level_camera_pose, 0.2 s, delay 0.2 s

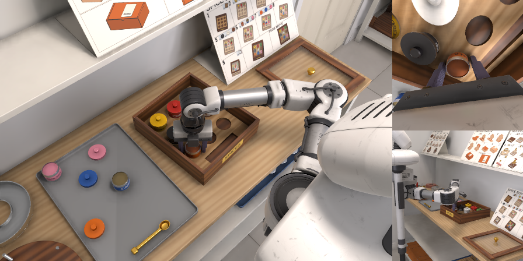R -5 932 588, 0 100 -1, 100 0 3, 58. Base. Camera 967, 1 82 58, 100 -1 0
R499733397500600499600500503058 B500500500

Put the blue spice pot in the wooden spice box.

R499730397500600499600500503063
